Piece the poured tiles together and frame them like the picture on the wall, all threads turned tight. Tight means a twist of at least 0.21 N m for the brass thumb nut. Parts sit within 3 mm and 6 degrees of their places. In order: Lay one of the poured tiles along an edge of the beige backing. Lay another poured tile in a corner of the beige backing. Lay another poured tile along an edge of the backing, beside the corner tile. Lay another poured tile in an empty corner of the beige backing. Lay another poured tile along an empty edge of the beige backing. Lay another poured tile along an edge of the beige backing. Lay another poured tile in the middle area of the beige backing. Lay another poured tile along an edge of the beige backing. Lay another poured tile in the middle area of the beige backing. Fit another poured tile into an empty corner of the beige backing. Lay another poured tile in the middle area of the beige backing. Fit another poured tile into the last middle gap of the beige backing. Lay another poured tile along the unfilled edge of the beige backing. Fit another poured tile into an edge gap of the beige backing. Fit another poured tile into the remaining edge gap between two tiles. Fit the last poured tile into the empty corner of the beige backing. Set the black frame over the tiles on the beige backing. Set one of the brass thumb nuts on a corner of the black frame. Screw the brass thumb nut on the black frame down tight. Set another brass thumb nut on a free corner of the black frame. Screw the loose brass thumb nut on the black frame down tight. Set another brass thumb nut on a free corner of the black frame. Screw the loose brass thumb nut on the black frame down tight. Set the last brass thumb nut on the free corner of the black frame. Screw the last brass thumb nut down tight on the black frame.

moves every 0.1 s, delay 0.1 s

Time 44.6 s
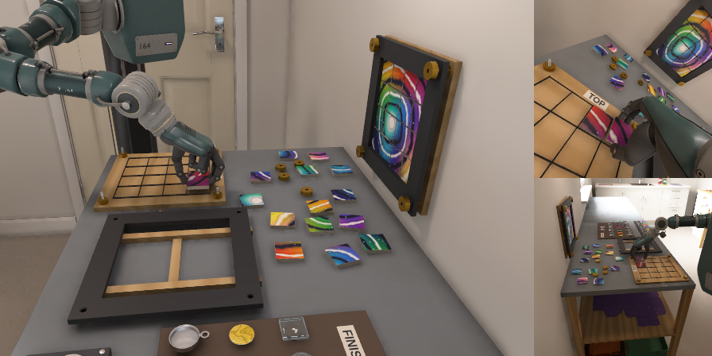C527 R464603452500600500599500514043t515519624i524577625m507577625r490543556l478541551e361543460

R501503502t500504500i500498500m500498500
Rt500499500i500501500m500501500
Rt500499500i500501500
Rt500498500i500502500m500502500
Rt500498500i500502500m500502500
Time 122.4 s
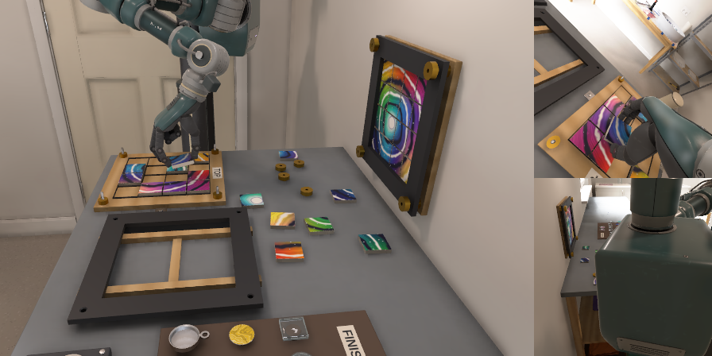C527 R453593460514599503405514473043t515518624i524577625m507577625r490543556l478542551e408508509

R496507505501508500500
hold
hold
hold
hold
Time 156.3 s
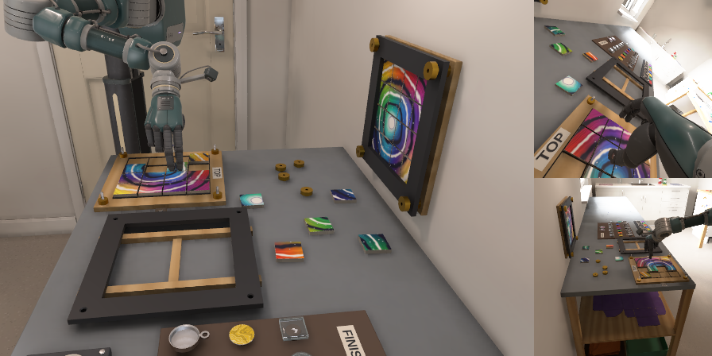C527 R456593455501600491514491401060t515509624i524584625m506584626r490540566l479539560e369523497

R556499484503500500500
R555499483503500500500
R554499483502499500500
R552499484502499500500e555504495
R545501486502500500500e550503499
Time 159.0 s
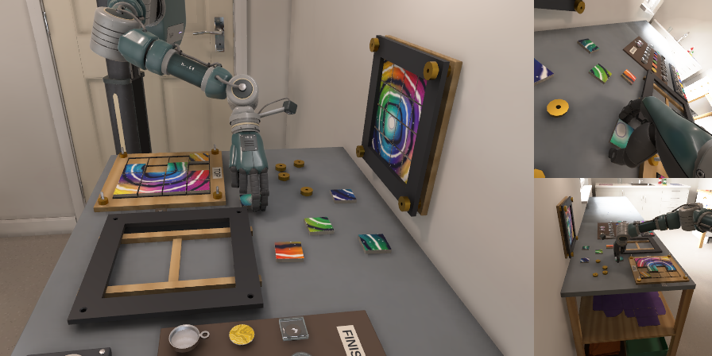C527 R497608442500600500516500401054t515512624i524580625m506582625r490540566l479539560e417532491

Rt500504500i500495500m500495500
Rt500504500m500495500
Rt499500500i500499500m500499500
Rt500506499i500497499m500498499r500500499l500500499
Rt501513498i499494499m500496499r500500497l500500497
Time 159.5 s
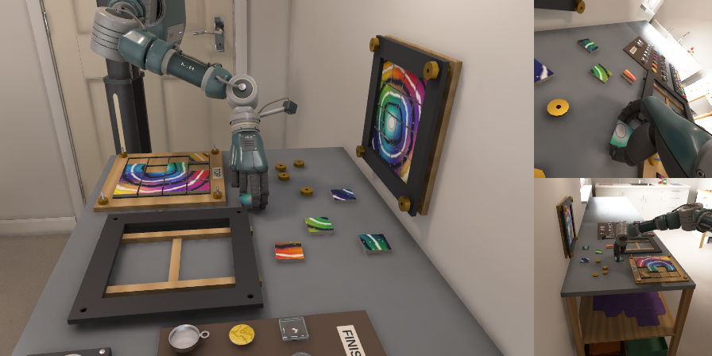C527 R497608442500600500516500401046t515515625i524576626m506577625r490540566l479539560e417532491

Rt501518497i499492499m500493499l501500497
Ri499492499r500500497
Rt501517497i499490498m500492498r500500497l501501498
Rl501500498
Rt501516497r500500497l500500498
Ri499491499r499500497l500500498
R499497502
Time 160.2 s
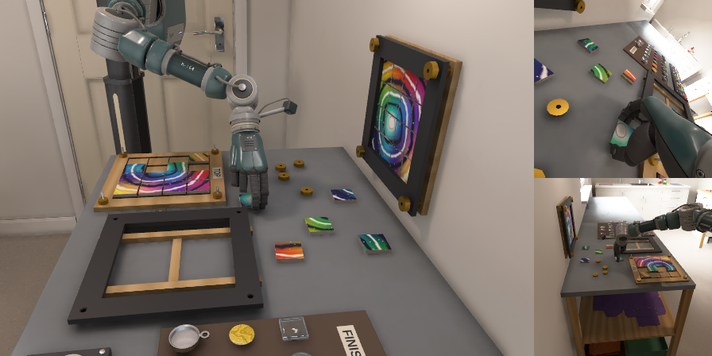C527 R497608442500600500516500401043t515517624i523575625m507576625r491540561l479540555e417532491

R498487502499500500500r500501497l500501498
R497475503t501515498m499493499r500501498l500501498
R488464508498500500500r500501498
R477461514497500500500r500501499l500501499
R464470521497501500500t501514498i500492499m500494499
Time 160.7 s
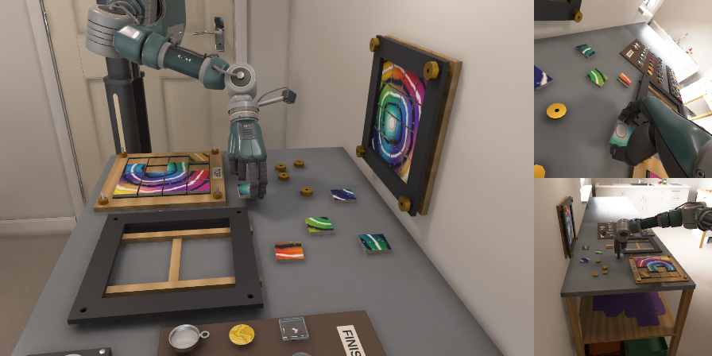C527 R495600443500600499516499401043t515517624i523575625m506575625r490541557l479541552e412529491

R456483526497501500500t501513498i500493499m500495499r500501499
R451495529498500500500t501512498r499501499
R450499529498500500500m500495499
R450500530498500500500t501511499i499494499m500496499
R450500530497501500500
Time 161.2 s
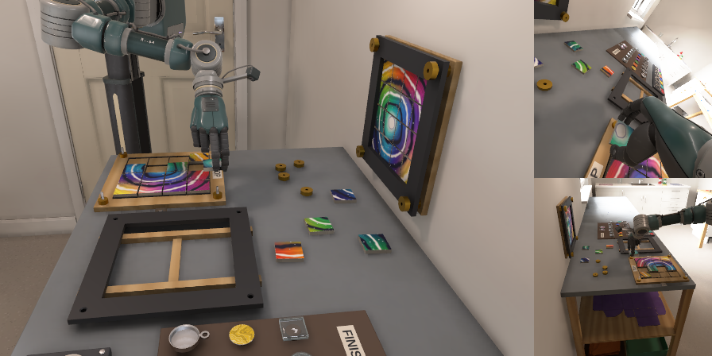C527 R474592454501600494515494401043t515517624i524575626m506576625r490542556l478542551e388526491

R450500530497501500500
R450500529498501500500
R452500528498500500500t501510499i500494499
R455501526498500500500e457501523
R464505521497500500500
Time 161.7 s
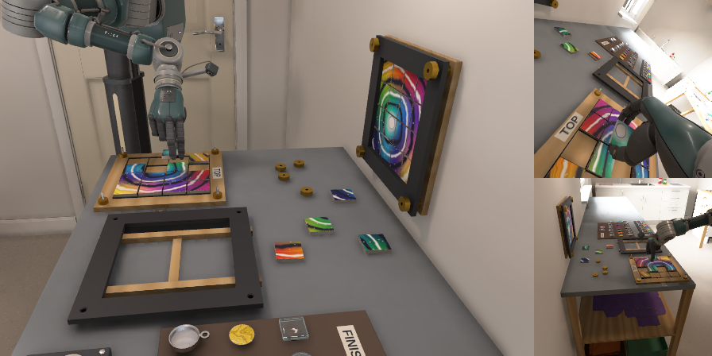C527 R449592468501599489514489402044t515516625i523575625m506576625r490542556l478542551e365520499

R475508515r500501500
R487508509
hold
hold
hold
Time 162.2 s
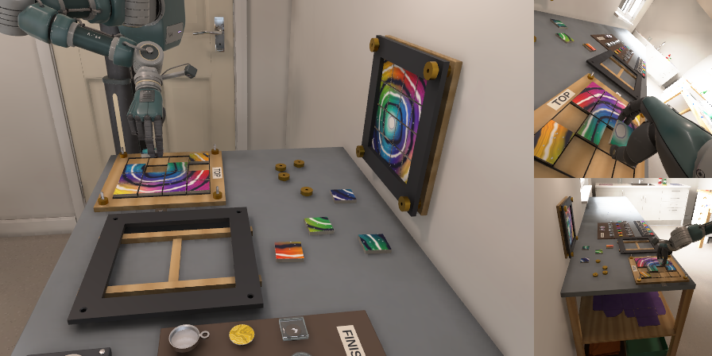C527 R438595474502599486514486402044t515516625i524575625m506576625r490543556l478542551e355521505

hold
R502510499499501500500
R503519498499502500500
R503522498500502500500
R502517500
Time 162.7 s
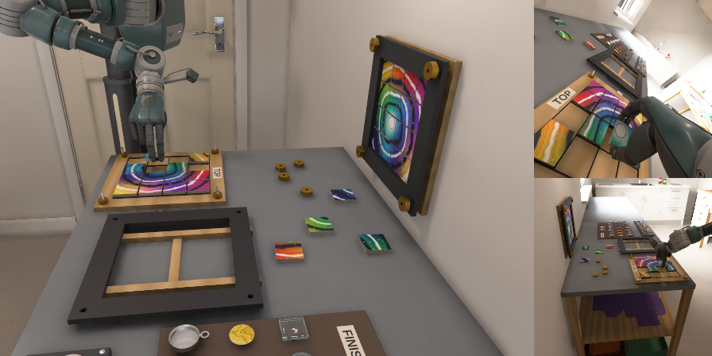C527 R438598473501599485512485402044t515516625i524575625m506575625r490543556l478542551e357521503

R500512501
R500507502t501508499i499496499m500497499
R499503501t500503500i500499500m500499500
Rt500499500i500501500m500501500
Rt500498500i500501500m500501500
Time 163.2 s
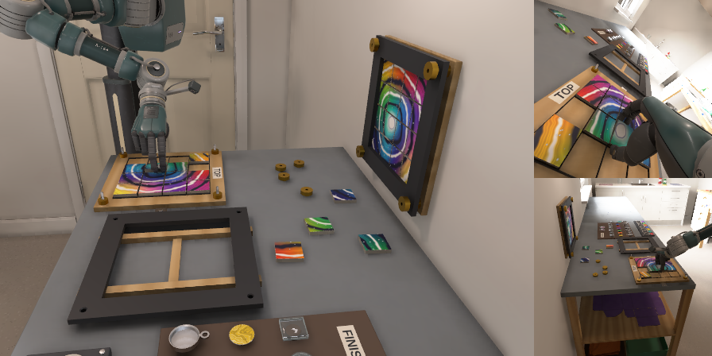C527 R439604473501599486512486402044t515516625i524575625m506576625r490543556l478542551e361521501

Rt500498500i500502500m500502500
Rt500497500i500502500m500502500
Rt500493500i500506500m500506500r500499501l500499501
Ri500505500m500504500r500500503l500500503
Rt500493500r500498506l500499504
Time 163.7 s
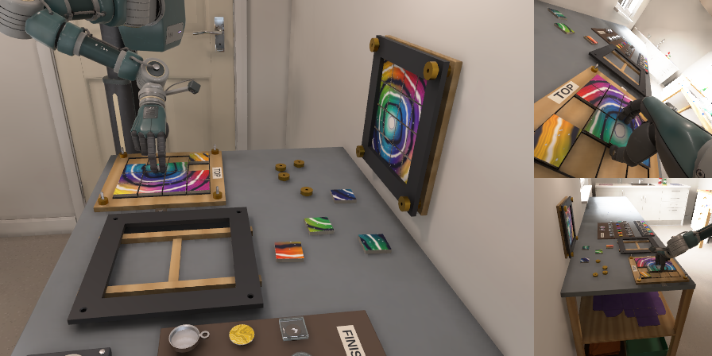C527 R438604473501599486512486402049t515515624i524579626m506580626r490543556l478541551e360521501

R500501501t499494500r500499503l501497504
Rt499494500r500497504l501498504
Rr500498504l501499504
Rt499494500
hold
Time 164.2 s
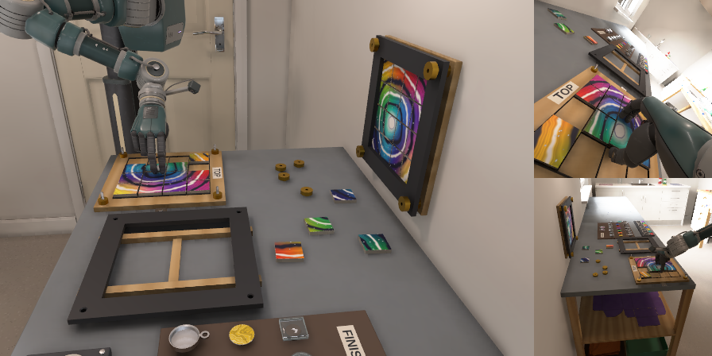C527 R438604473501599486511486402055t515512624i524582625m506582625r490540563l479539558e360521501

Rr500501501
Rr500501501
R500495502
R500485502
R498481489503500501500t500506500i500495500m500494500
R496487468511500502500t501512500i500489500m500489500e491502506
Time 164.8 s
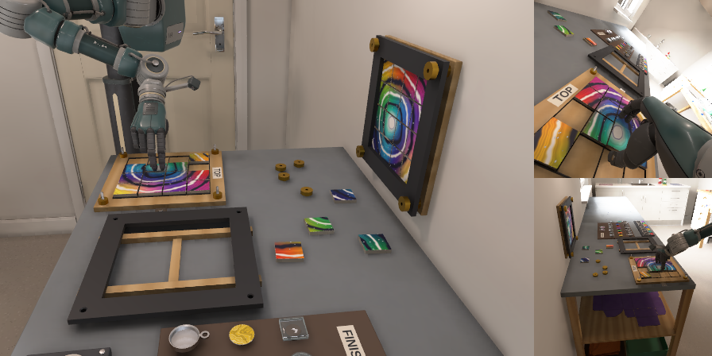C527 R439600473501599486512486402061t514507624i524582625m506582626r490540566l479539559e359521502

R495495461513500501500t501512500i500488500m500488500
R498498476t500511500i500488500m500487500
R500498495502500500500t500510500i500487500m500487500
R501499502500500500500t500510500i500494500m500494500
R500499502t500504500i500494500m500494500
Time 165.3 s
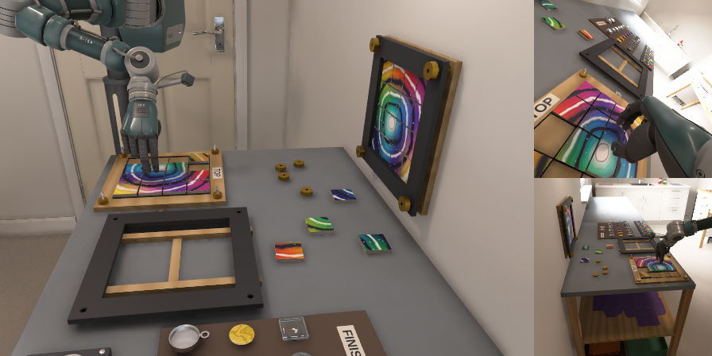C527 R437598462499600500512500401024t515524625i524564626m506563626r490540566l479539559e357521503

Rt500504500i500494500m500495500
Rt500505500
hold
Rt500506500
Rt500506500
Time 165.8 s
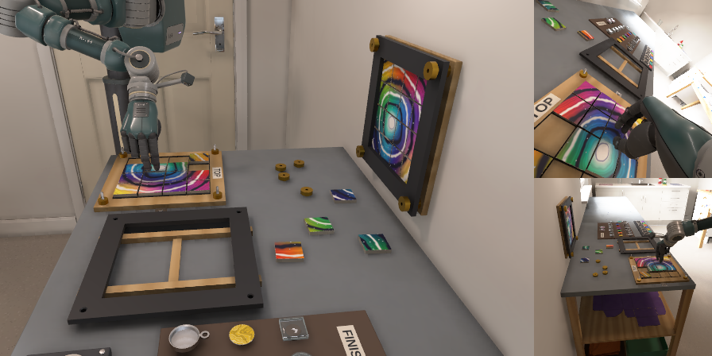C527 R437598462500600500512500401010t515531625i524557626m506557626r490540566l479539559e357521503

Rt500502499i500499499m500499499
Rt500505498i499497499m500497498r500500499l500500499
R500503501t500502500i500499500m500499500r500500501l500500501
R500509501i500501501m500501501
R500512501i500501500r500500501l500500501
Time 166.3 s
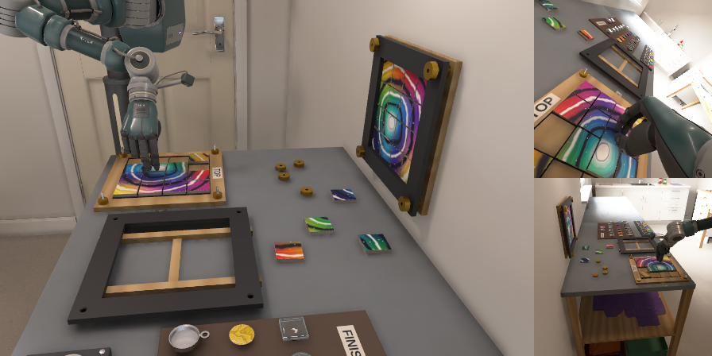C527 R437599462500600500512500401003t515537624i524555625m506555625r490540566l478539559e357521503

R501510501m500501500
R501506502
R500503505
R499500506
R499500507
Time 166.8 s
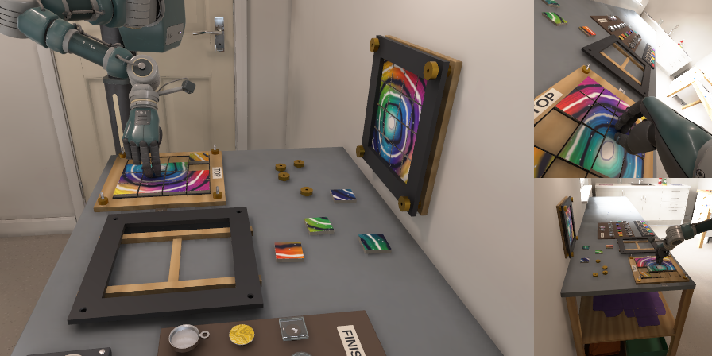C527 R437603463500600499512499401003t516539624i523556625m506557625r490540566l478539560e359522502

R499500507t499498500
R499500507
hold
hold
R500498501
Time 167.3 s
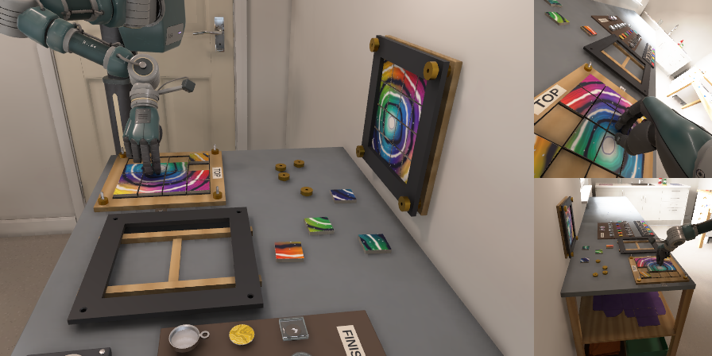C527 R437603465500600499512499401003t515538624i523556625m506557625r490540566l478539560e358521503

R501494499
R501488498
R500482499
R492481509
R477486525
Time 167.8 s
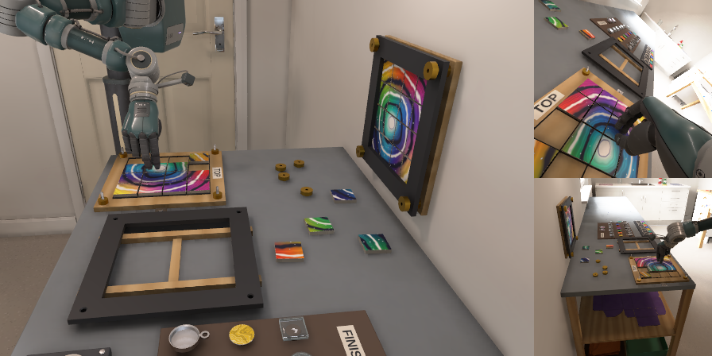C527 R437598465500600500512500401004t515537624i523556625m506557625r490540566l478539560e357521503

R473493529e472495522
R482497519
hold
hold
hold
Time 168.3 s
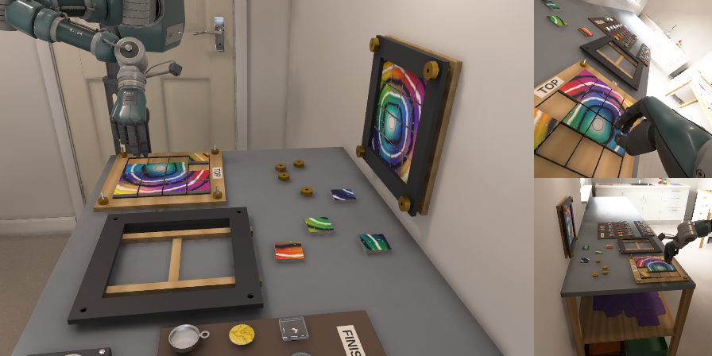C527 R429595473500600499512499401004t515537624i523556625m506557625r490540566l478539560e347519510

hold
hold
R500494501t500494500i500507500m500506500
R500489501t500488500i500512500m500512500
R500490501t500484500i500516500m500516500
Rt500482500i500518500m500518500
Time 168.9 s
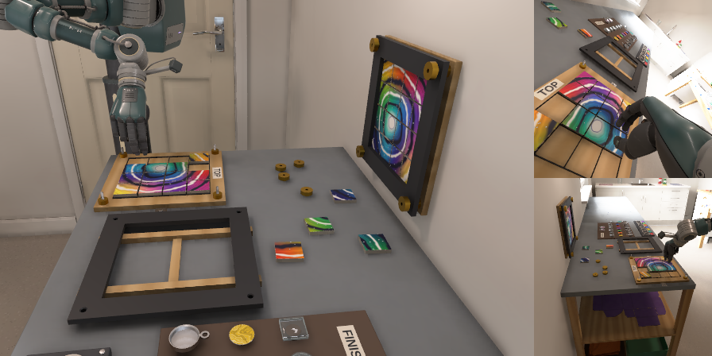C527 R429593473500600500512500401020t515529624i523564625m506565625r490540566l478539560e347519511

Rt500482500i500518500m500518500
Rt500482500i500518500m500518500
Rt500482500i500517500m500517500
Rt500482500i500518500m500517500
Rt501483499i500515500m500516500
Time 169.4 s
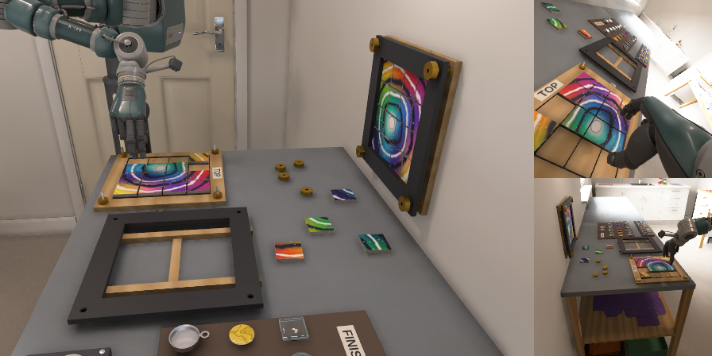C527 R429592473500600500512500401076t515501625i524593625m506593625r490540566l478539560e347519511

B499499501
Ri500504499 B497497504
Rt500499500 B493493509
R500500501 B489489514
B484485518
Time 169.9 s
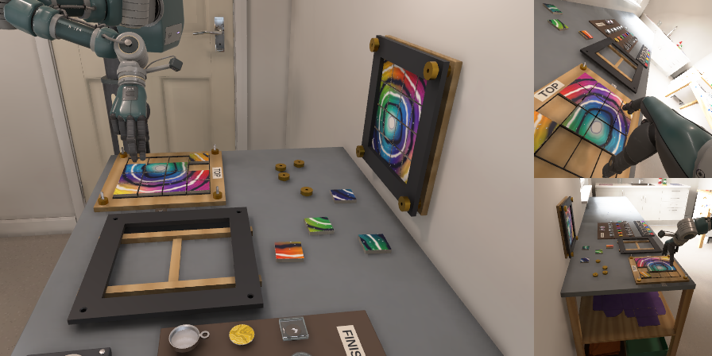C527 R429592472500600500513500401096t515488623i524606624m506606625r490540566l478539560e347519510

B481482522
B478479526
B475476530
B472473534
B469469538
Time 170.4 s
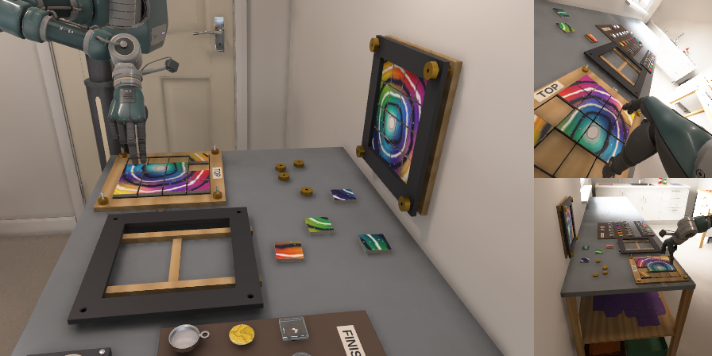C527 R430592468500600500522500402096t515488623i524606624m506606625r490540566l478539560e344519499

B466466542
B463463545
B460460549
B458458552
B456455555
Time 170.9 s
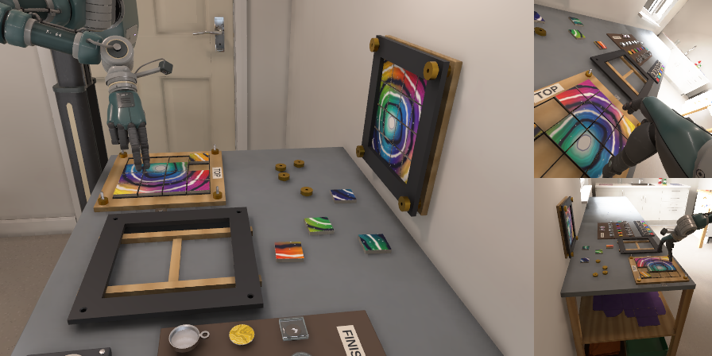C527 R431592460500600500536500407096t515488623i524606624m506606625r490540566l478539560e342519478

B454453557
B451450559
B450449562
B448447564
B447445566
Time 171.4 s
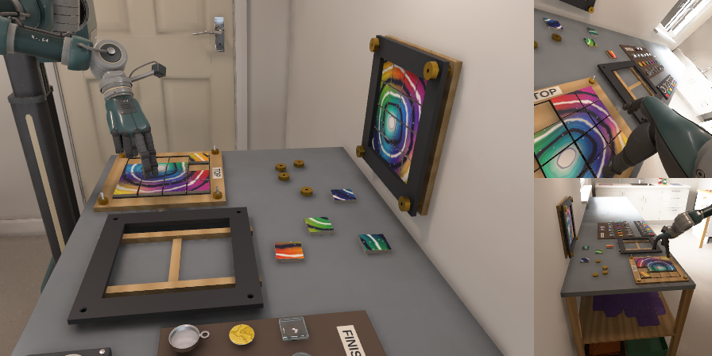C527 R435592450500600500555500416096t515488623i524606624m506606625r490540566l478539560e345519451

B446444567
B445443569
B445442570
B444441571
B444441571
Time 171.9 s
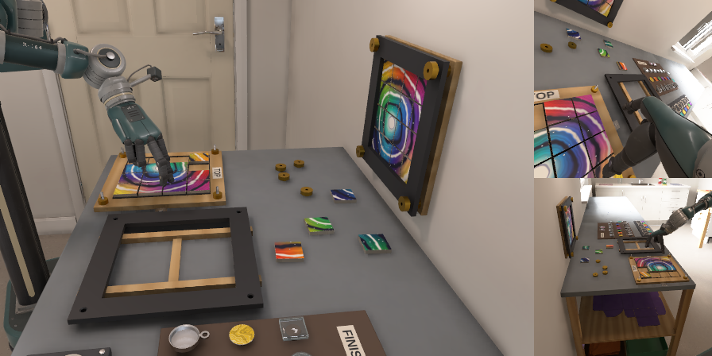C527 R443592440500600500573500432096t515488623i524606624m506606625r490540566l478539560e354519420

B443441571
B443441570
B444442570
B445442569
B446443569
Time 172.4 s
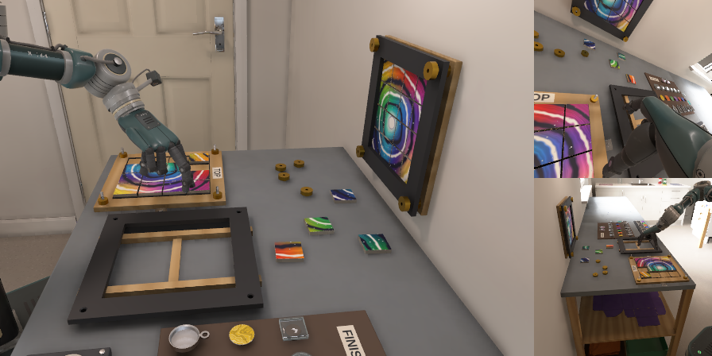C527 R452592432500600500588500452096t515488623i524606624m506606625r490540566l478539560e372519390

B446444567
B447446566
B448447564
B450449562
B452451560
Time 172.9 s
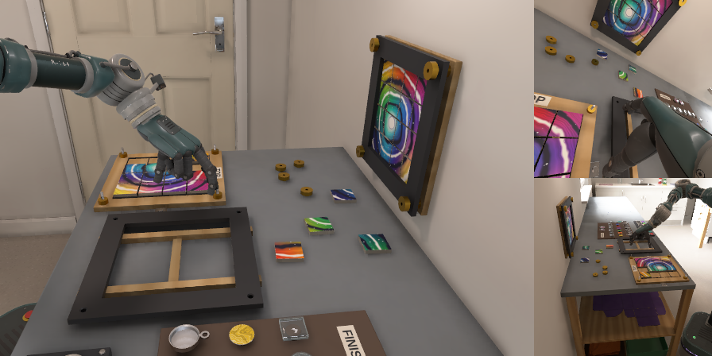C527 R463592427500600500596500473096t515488623i524606624m506606625r490540566l478539560e395519368

B454453557
B456455555
B458457552
B460460549
B463463545
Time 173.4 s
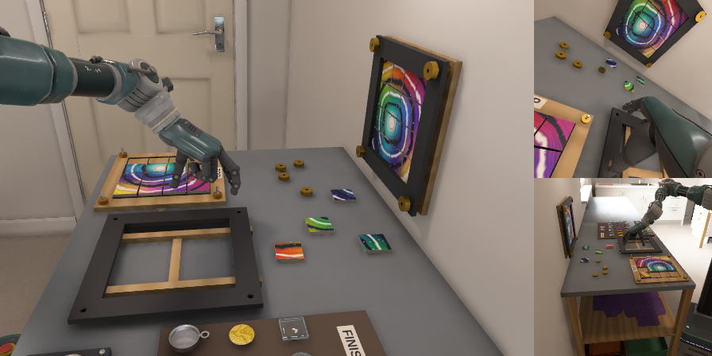C527 R473592425500600500600500492096t515488623i524606624m506606625r490540566l478539560e418519353

B466467541
B469470538
B472473534
B475476530
B478479526
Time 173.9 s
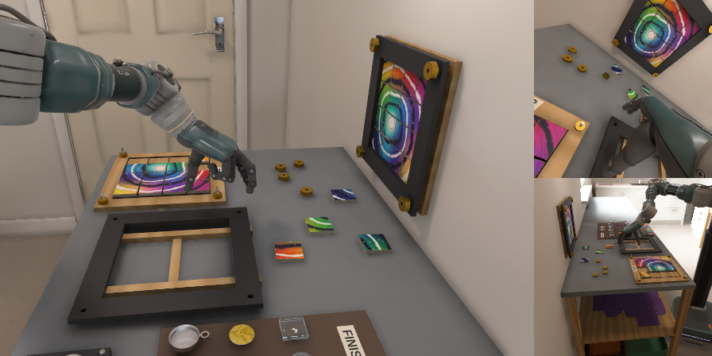C527 R480592424500600500600500506096t515488623i524606624m506606625r490540566l478539560e436519345

B481483522
B485486518
B489490513
B493493509
B496497504
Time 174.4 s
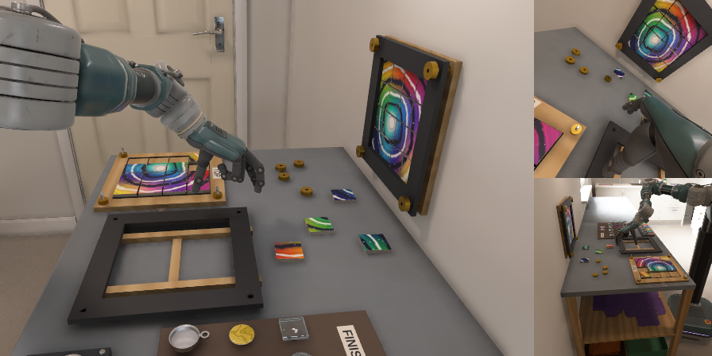C527 R483592424500600500599500512096t515488623i524606624m506606625r490540566l478539560e445519342

hold
hold
hold
hold
R510500496
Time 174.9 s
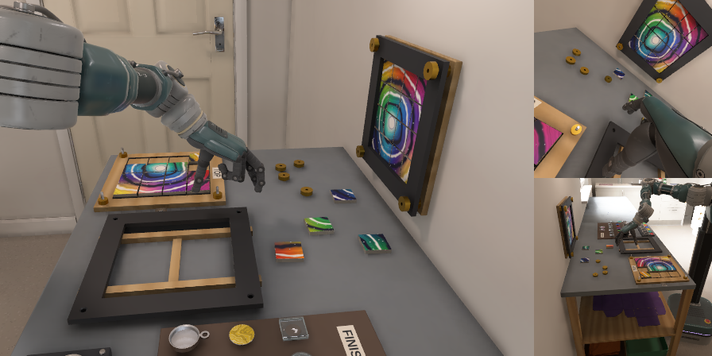C527 R483592424500600500599500513096t515488623i524606624m506606625r490540566l478539560e446519342

R521499492500501500500
R534499487
R541499484500501500500
R546500482e500501500
R548499482500501500500e503503503
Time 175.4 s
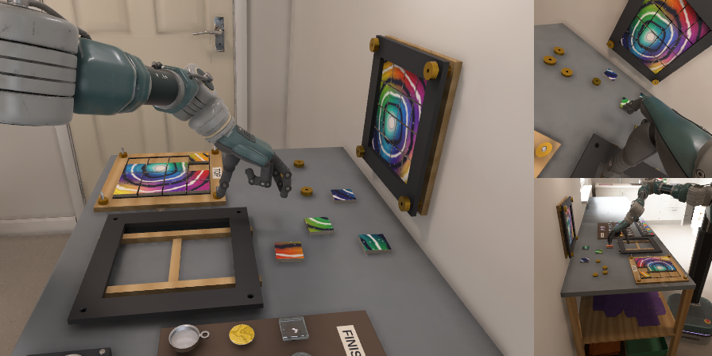C527 R498592419500600500599500512096t515488623i524606624m506606625r490540566l478539560e446517341

R549499481e505504505
R549499481500501499500
R548500481500501499500
R547499482500502499500
R546499483
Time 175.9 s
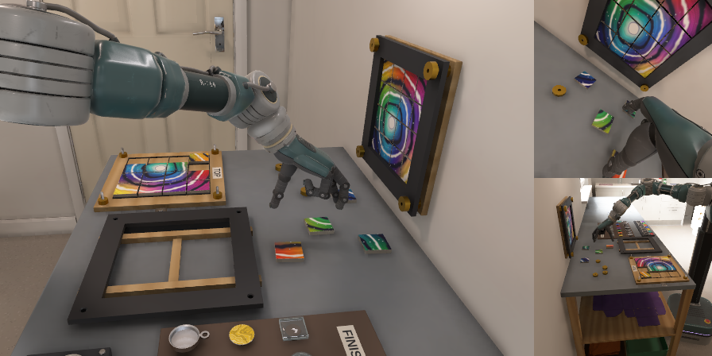C527 R523593410499600500599501510096t515488623i524606624m506606625r490540566l478539560e448518344

R542500484
R533504487500501499500
R523508491
R511506496
Re502506503
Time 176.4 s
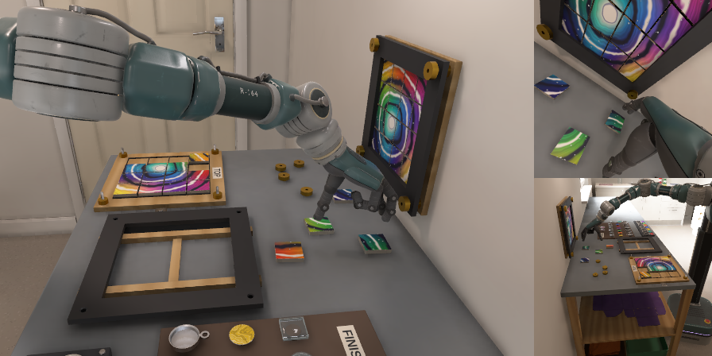C527 R541595404500600500600500508096t515488623i524606624m506606625r490540566l478539560e453520351

R499499500
hold
hold
R500512500500501501500
R503524499
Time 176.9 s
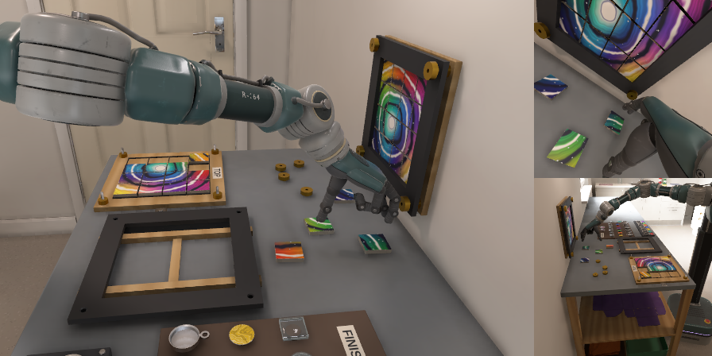C527 R541595404500600500600500508096t515488623i524606624m506606625r490540566l478539560e454521352

R509528500
R513522501
R509515502
R503511501
R499508500
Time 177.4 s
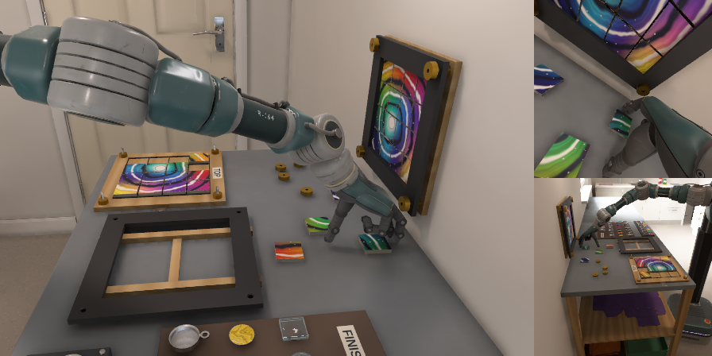C527 R546607404499600500600501508096t515488623i524606624m506606625r490540566l478539560e458523359

R498507500
hold
hold
hold
Rt500502501i500497501m500497500
Rt500508501i500492501m500492500
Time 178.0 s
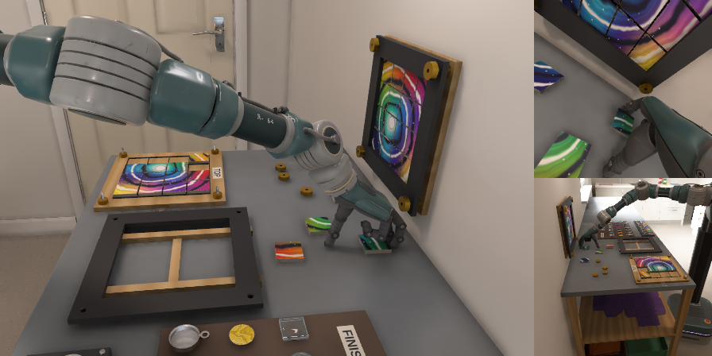C527 R546608404500600500600500507096t515488623i524606624m506606625r490540566l478539560e458523360

Rt500511501i500489501m500487500
Rt500514501i500488500m500487501
Ri500491500m500486501
Ri500496500m500494501
Ri500497500m500494500
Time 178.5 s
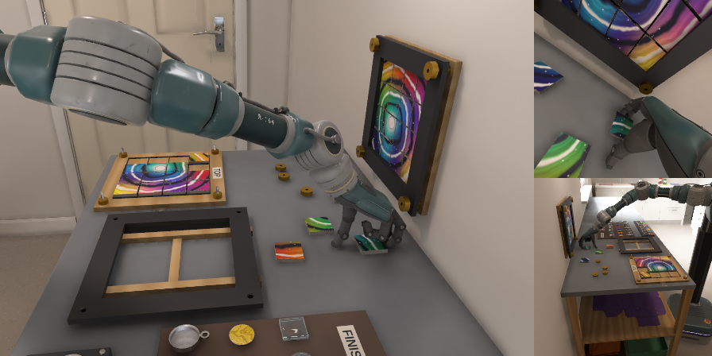C527 R546608404501600500600499508077t515501626i524591625m506596625r490540566l478539560e458523360

Rt500504498m500496500
Rt500501500i500496500m500494500r500500499l501500499
Rt500510501i500493500m500490500r500500497l501500497
Rt501516500i499488499m500486499
Rt501517500r500500497l501500497
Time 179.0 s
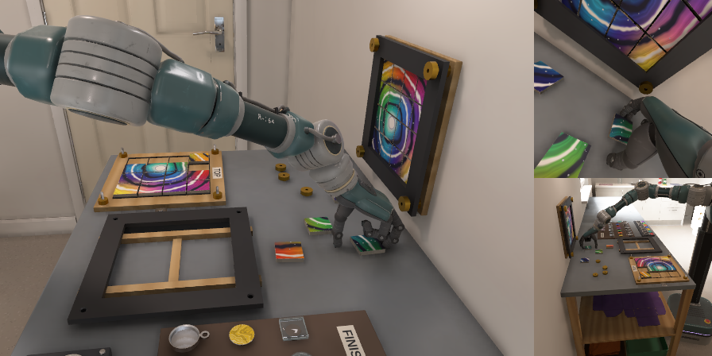C527 R546608404500600500600500508069t515503625i524586625m506589625r490540565l479539559e458523360

Rt501517499i500491499m500492499r500500497l501500497
Rt501516498i500491499m500492499r500500497
Rt501515498i500491500m500492500r500500497l500500498
Rt501515497i500491499m500491499r500500497l500500498
Rt501516498i500491499m499491499l500500498
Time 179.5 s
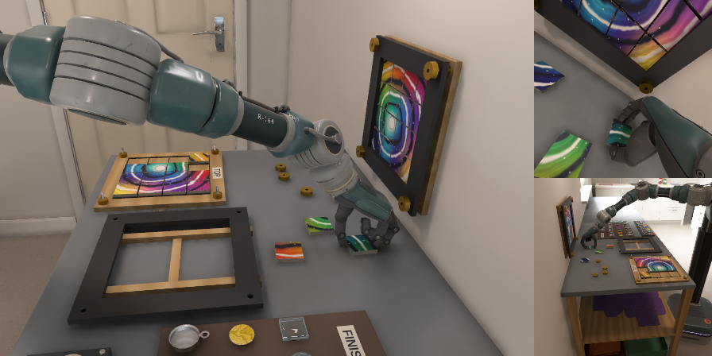C527 R546608404499600500600501508044t515515624i523573625m507575624r490540561l479539555e458523360

Rt501518498i499491499r500501498l500501498
R499499500500500500500t501518498r500501498
Rl500501499
hold
Rt501518497r499501499l500501499
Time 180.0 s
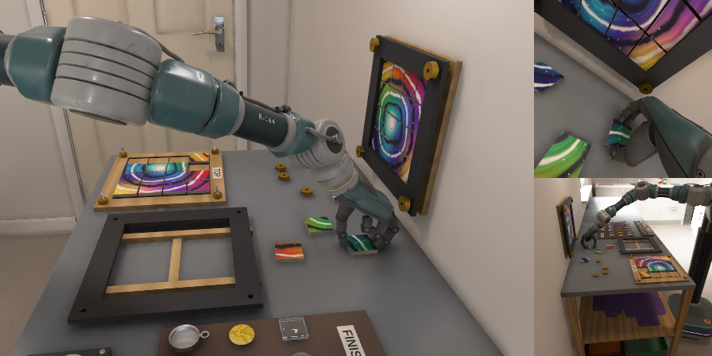C527 R546608404499600500600501508043t515514625i523572625m506574625r490541557l479540552e458523360

hold
R498496501500499500500t501514498i500494499m500494499r500501499l500501499
R497485501500497500500t500511499m500495499r500502499
R494472503500493500500t500510499i500495499
R485462510500488501500t500509499m500495499
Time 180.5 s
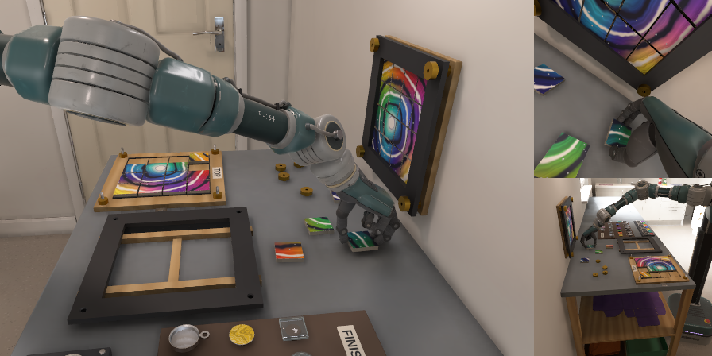C527 R546605404499600500599501510044t515514624i523572626m506574625r490542556l478542551e458523359

R474462518499484501500t500509499i500496499m500496499
R463473527499483502500t500508499
R457487533499482502500t501509499e492500488
R454496536500482502500t501511499i499495499m500495499
R453499537500483501500t501512499
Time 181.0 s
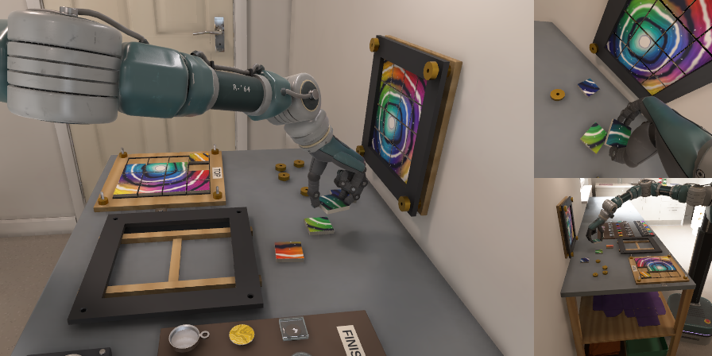C527 R530592415497600498593503537044t515514624i524572625m506574625r490543556l478542551e452520350

R453500536500483501500t501513499i499494499
R453500536499483502500
R453500536499482502500t500511499
R452500536499482502500t500510499e504503505
R452500536499482501500
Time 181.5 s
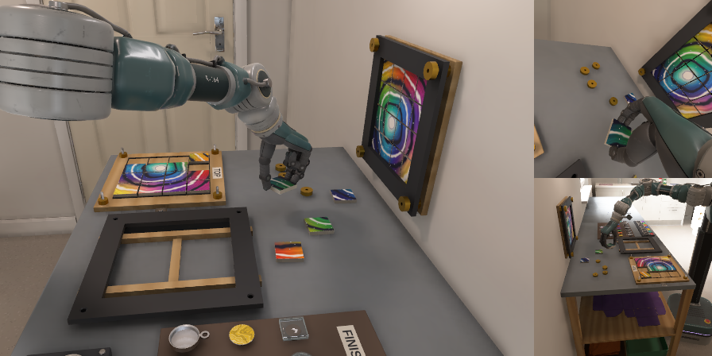C527 R507592432496600496577506563044t515514625i523572625m506574625r490543556l478542551e451519348

R453499536499483501500i500495499
R453500536499483501500t500509499
R453500536499483502500
R453500536499483502500e511506517
R453500536499483501500
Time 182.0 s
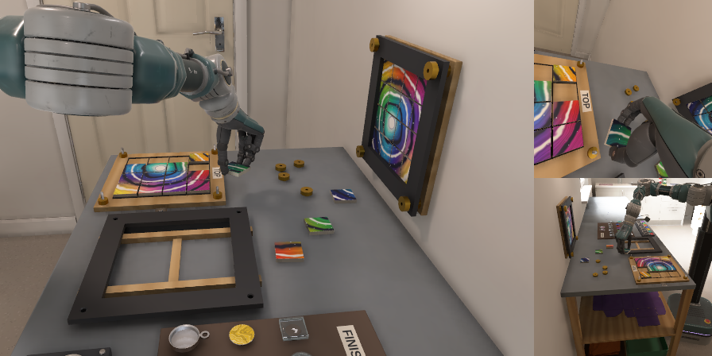C527 R483592450495600493555509583044t515514625i524572625m506574625r490543556l478542551e455519353

R452499536499482501500t500511499
R452499536499482501500
R452500536499483501500
R453500535499483500500
R453499535499483500500
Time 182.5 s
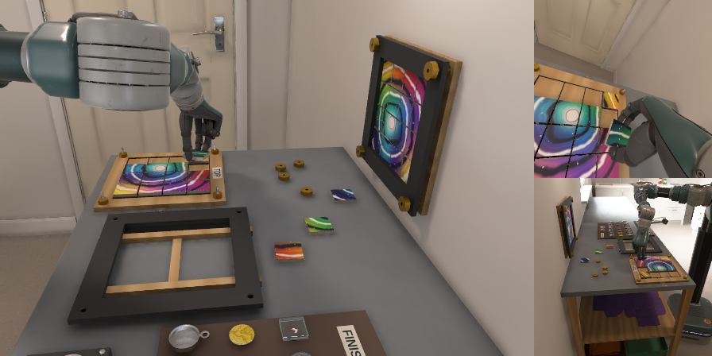C527 R460592467497599489528511595044t515514625i524572625m506574625r490543556l478542551e461522367

R453499535499483500500t501510499
R454500534499482501500
R458501530499482501500
R468506523499483500500
R478509515499485500500
